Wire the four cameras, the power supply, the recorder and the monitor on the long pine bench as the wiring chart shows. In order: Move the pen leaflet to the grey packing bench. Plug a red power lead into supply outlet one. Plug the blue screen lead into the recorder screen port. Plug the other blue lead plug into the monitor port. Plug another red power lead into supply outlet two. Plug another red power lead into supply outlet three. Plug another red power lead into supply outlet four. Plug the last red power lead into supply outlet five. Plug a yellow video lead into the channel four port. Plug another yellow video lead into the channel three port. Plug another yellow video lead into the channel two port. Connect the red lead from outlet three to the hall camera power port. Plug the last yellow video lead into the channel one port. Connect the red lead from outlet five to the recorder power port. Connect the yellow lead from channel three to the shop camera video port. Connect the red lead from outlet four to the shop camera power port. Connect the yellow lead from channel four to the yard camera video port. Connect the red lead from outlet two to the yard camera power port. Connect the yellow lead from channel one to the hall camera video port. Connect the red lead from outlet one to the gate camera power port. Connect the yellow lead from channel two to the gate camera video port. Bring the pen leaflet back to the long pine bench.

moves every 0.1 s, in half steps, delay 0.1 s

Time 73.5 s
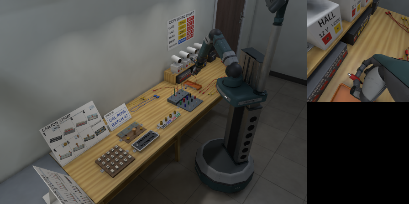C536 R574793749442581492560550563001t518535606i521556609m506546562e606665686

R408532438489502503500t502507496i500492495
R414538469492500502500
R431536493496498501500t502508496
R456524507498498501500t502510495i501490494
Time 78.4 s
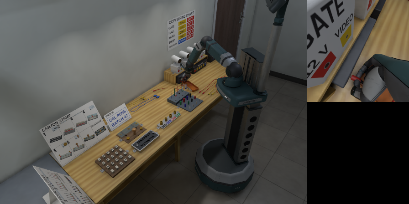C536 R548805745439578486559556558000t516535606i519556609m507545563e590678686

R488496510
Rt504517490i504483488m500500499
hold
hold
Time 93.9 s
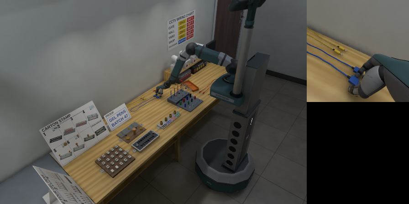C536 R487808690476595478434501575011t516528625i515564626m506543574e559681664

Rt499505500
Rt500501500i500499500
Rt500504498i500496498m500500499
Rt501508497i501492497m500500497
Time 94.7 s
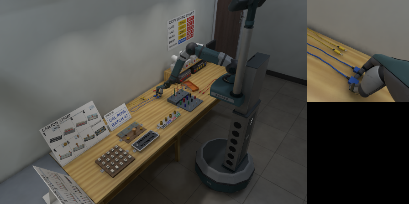C536 R487808690476595478434501575007t515530624i515561625m506544572e559681664

Rm500500497
hold
Rt501513497i501487496m500500497
Rt502520493i503480492m500500497
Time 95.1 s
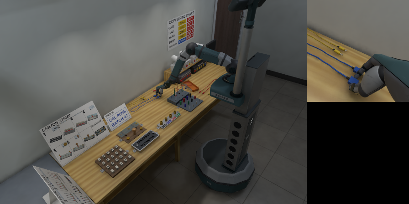C536 R487808690476595478434501575007t515530624i516561626m506544568e559681664

R500496500t503523492i504478491m500500497
R502480501t503524491i504477490m500500497
R503458503t503523492m500501498
R507426511500504500500t505522492i497476489m500501498
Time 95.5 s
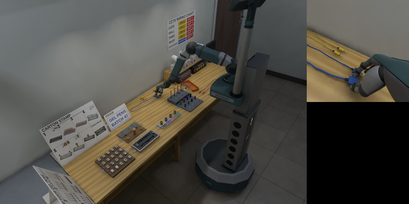C536 R488805690476595478434501575004t513533623i524559626m506544564e559680664

R514400521499506502500
R525392540499510502500t510522492
R539400555498514499500i502477490
R556418565498516499500
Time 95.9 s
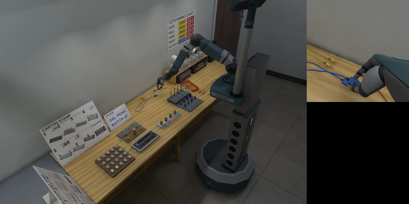C536 R491784696473594480439500579006t516531624i516560625m506545563e567664663

R574438569500518500500
R589456568500520500500t502524492
R601468565500522500500
R606478561498522499500
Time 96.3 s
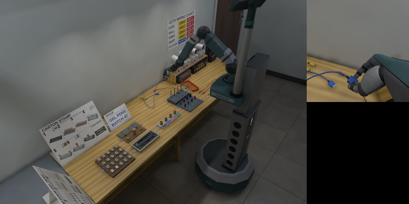C536 R508772711470594483451500587006t519531624i517560625m506545563e579652666

R609486559498524499500
R610496562500524500500
R609502566500524500500
R606508569500526500500
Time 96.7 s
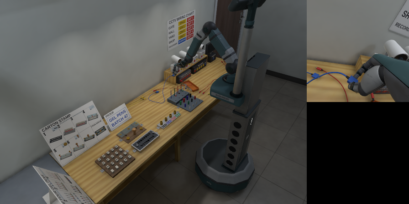C536 R531769724467594489467500595006t518531625i517560625m506545563e590645671

R603514570500526500500
R601522571500526500500
R599528575500526500500
R596532578501524498500t501524491
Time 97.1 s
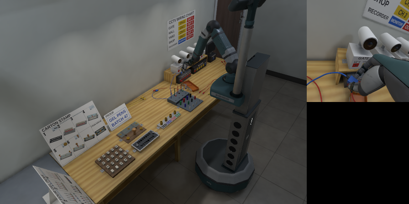C536 R552772739465594495487501599006t518531625i517560625m506545563e599646678

R594534580501524498500
R593534581500524500500
R593534581502524501500
R595530582502524501500
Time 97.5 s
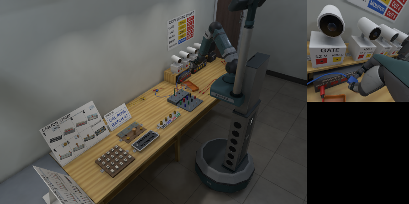C536 R573781758465594502507501600006t517531625i517560625m506545563e608654691

R595528582502524501500
R596526580500522500500
R598522581500522500500
R597520583502520501500
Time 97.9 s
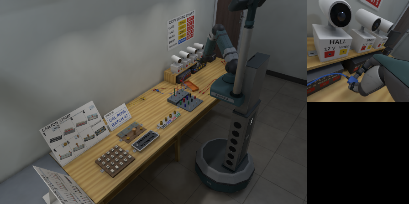C536 R592786776465593507524501597006t517531625i517560625m506545563e617662700

R597518583502520501500
R598516581502520501500
R598514579502518501500
R589512574502516501500
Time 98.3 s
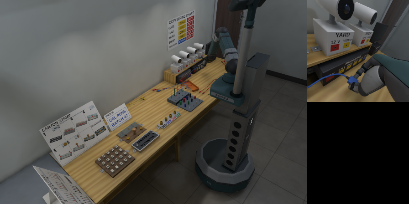C536 R610789791466593512536501593006t517531625i517560625m506545563e624669705

R576510563502514501500
R555508544502510501500
R534504526
R517500512
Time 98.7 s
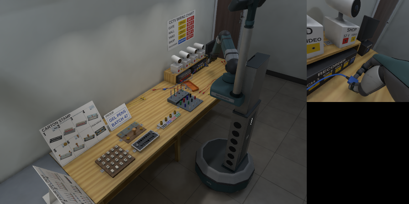C536 R623791804466593516544501590006t517531625i517560625m506545563e631677709

R508500503500502500500
hold
hold
hold
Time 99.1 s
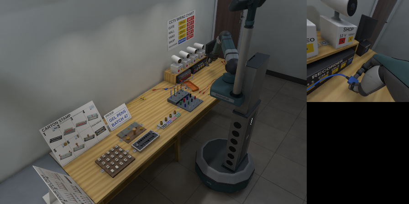C536 R625791804466593516545501589006t517531625i517560625m506545563e632679709

hold
hold
hold
hold
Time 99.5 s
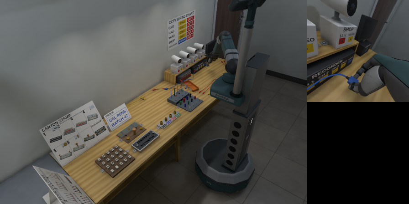C536 R625791804466593516545501589006t517531625i517560625m506545563e632679709

hold
hold
hold
hold
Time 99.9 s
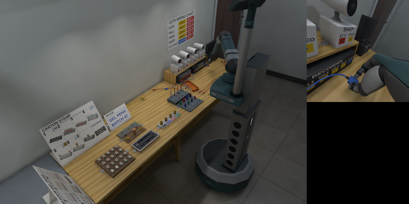C536 R625791804466593516545501589006t517531625i517560625m506545563e632679709

hold
hold
hold
Rt504524491
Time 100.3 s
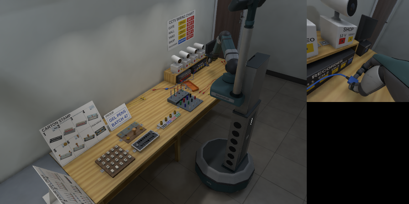C536 R625791804466593516545501589006t517531625i517560625m506545563e632679709

hold
hold
hold
hold
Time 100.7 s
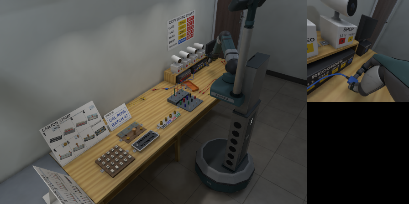C536 R625791804466593516545501589006t517531625i517560625m506545563e632679709

hold
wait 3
R501500492500492494500t503522492i502479491
R500502481501484485500t503520493i502481493
R501504466502472475500t503518494i502483494
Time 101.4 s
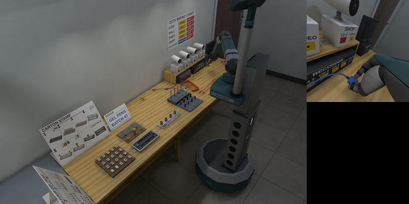C536 R625792803469594515541499591006t518531625i516560625m506545563e632678709

R500506456501462465500t502517494i503484494
R502506450502456461500t501516495i501484494
R501510446501454458500t501515496i502485495
R499510445501452458500t500514496
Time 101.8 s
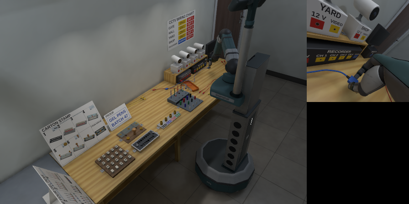C536 R627793792494599511507489599006t518531625i515560625m506545563e632672707

R499512445501452458500i502486495
R501514446501454458500
R501518446501454458500
R501522448501454458500
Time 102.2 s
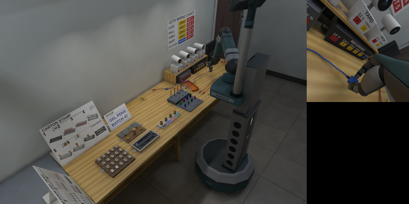C536 R628796781518597515473491596007t518531625i515560625m506545563e631669705

R500528449502458461500t500514496
R500530462501468471500
R499530478499482483500
R499526489498492493500
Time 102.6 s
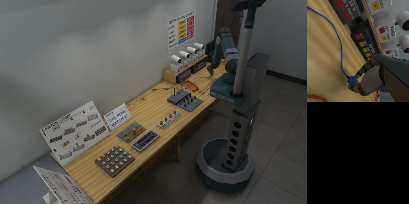C536 R629801772537590524447499585007t518531625i515560625m506545563e629670706

R499520496
R500516500500500500500
R500516500
R500514500
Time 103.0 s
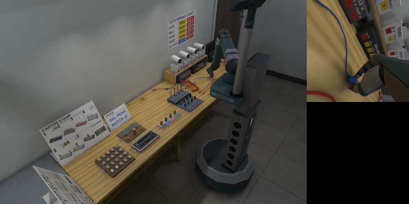C536 R629806772538589524445501583007t518531625i515560625m506545563e629673707

R500510500
R500506500t499513496
R500506500
hold
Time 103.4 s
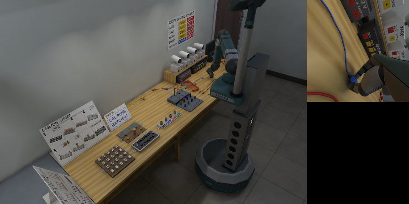C536 R629807772538589524445500584007t517531625i515560625m506545563e629675708

hold
hold
hold
hold
hold
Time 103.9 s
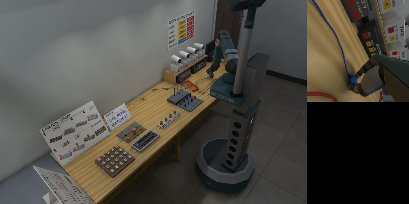C536 R629808772538589524445500584007t516531625i516560625m506545563e629675708

hold
Rt500507498i501493498
Rt500499500i500499500
Rt500498500i500502500
Rt500496500i500504500
Rt500494500i500508500m500500502
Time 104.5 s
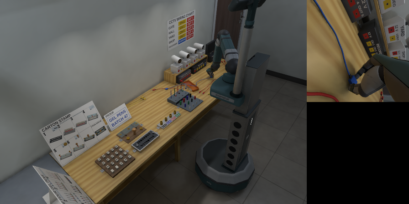C536 R629808772538589524445501584010t516528625i515562626m506545563e629676708

Rm500497504
Rt500498500m500499507
Rm500500506
Rm500500506
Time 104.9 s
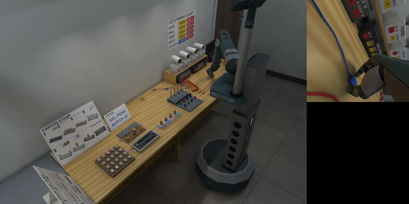C536 R629808772538589524445501584017t516524625i515569626m506543569e629676708

Rm500500505
Rt499501500m500500502
Rm500501502
Ri500499500
R500490500
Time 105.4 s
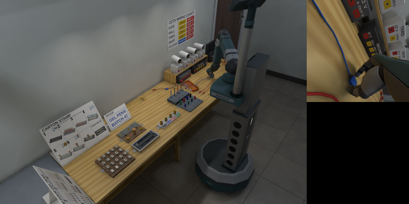C536 R629808772538589524445501584017t515525625i515569626m506543573e629676708

R499472497
R494446494500498500500
R485416489
R474414464501498503500
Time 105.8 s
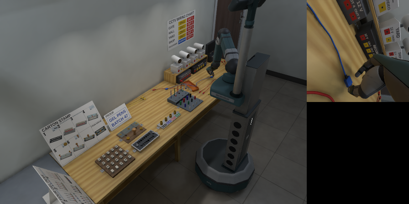C536 R628802771538589525445501583016t515525625i515569626m506544574e629670706

R465438427500498506500
R453466406497500509500
R444488401495502515500
R431498410494504519500
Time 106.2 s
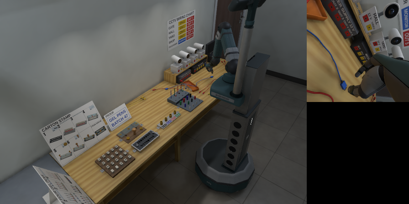C536 R619787755532591525444497583016t515525625i515569626m506544574e623653695

R416502424492504523500
R405502437492502525500
R397502447490502524500
R393502454489502526500
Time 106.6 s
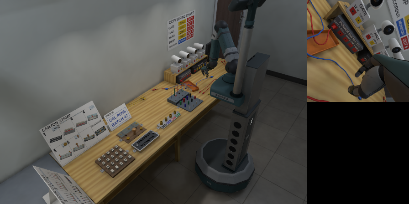C536 R604788740519596520446493584016t515525625i515569626m506544574e616651692

R390502457487504525500
R389502461485504525500
R387500467486504523500
R385502472486504523500
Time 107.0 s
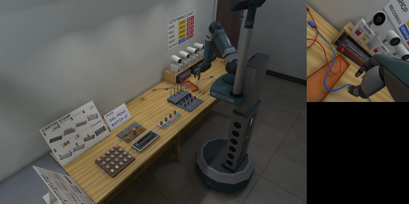C536 R578788730500600509450492586016t515525625i515569626m506544574e601652686

R383502478485504520500
R381504484485504518500
R381504490485504518500
R380506500486504516500
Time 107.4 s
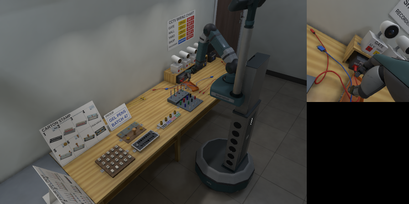C536 R552789726485599498454495589016t515525625i515569626m506544574e590655682

R381506509487504515500
R389506516490504511500
R403506520491504510500
R424506521494504506500
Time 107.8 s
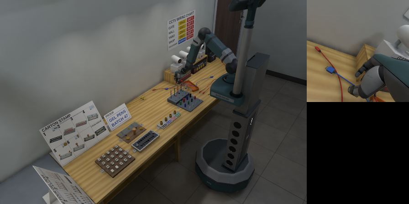C536 R530790727477597491457499590016t515525625i515569626m506544574e583660681

R450504517496502505500
R476502509
R492498504
hold
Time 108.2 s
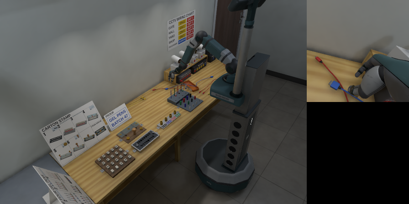C536 R518791730474596487459501591016t515525625i515569626m506544574e579665681

R500500500
hold
R495506496
R484516491500496500500
R470534482500492500500
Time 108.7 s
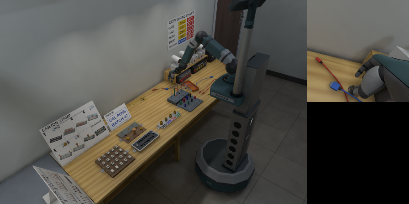C536 R518791730473596487459501591016t515525625i515569626m506544574e578666681

R456556473500490500500
R459566472500492500500
R476558484
R492540493
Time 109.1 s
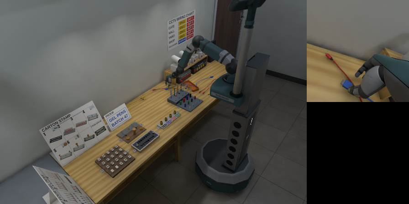C536 R509804725475596486453501588016t515525625i515569626m506544574e571678681

R499522497
R498510499502500501500
R501506498
R501504498500500500500
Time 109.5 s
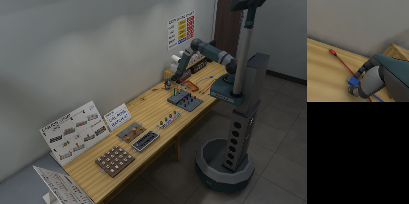C536 R509808724474596486453500588016t515525625i516568626m506544574e570681681

hold
R500504500
Ri499500500
R501504498
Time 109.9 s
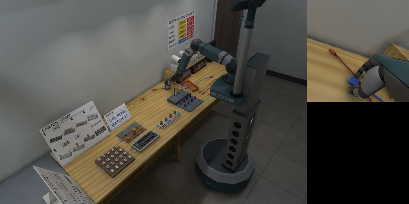C536 R509808724474596486453500588016t515525625i516568626m506544574e570681681

Rt500506500i500495500
Ri500494500
Rt500506500
Rt500506500i501493500
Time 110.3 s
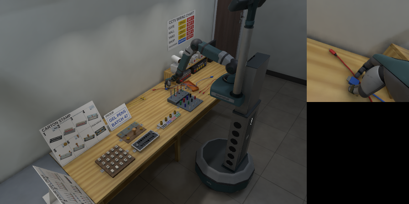C536 R508808724474596486453500588012t515528625i515567626m507544574e570681681

Rt500501499i501492499
Rt500505498i501493498
Rt500509498i501489497m500500498
Rt501514497i502487496m500500497
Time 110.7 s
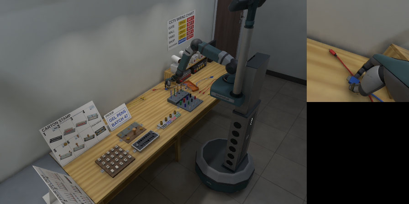C536 R508808724474596486453500588008t515530624i515563626m507544574e570681681

hold
Rm500500497
Rm500500497
Rm500500497
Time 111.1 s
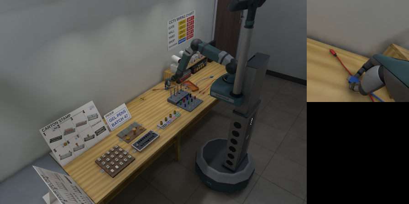C536 R509808724474596486453500588006t516533625i516563626m507544570e570681681

hold
Rm500500497
Rt501517494i503481494m500500497
Rt502524491i504475490m500500497
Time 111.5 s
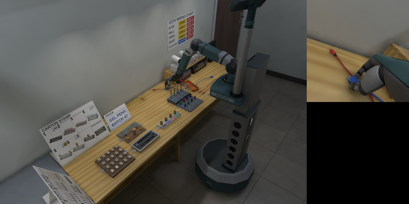C536 R509808724474596486453500588006t516533625i516563626m507544567e570681681

R500496500m500500497
R503480499i504474490
R504450499i504475490m500501498
R511420499t502524491
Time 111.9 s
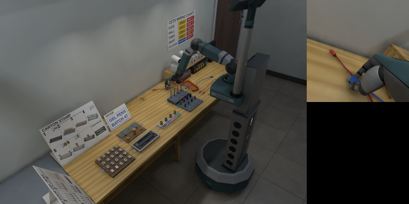C536 R509807724474596486453500588005t516533624i515562626m507544564e571679681

R518408497500502500500
R524414497
R522434497498502499500
R516458497498502499500
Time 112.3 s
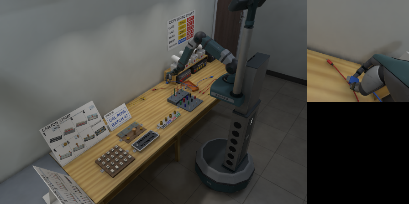C536 R512789724474596487454500589005t514534624i519562626m507545563e577664677

R509478499
hold
R502498501
hold
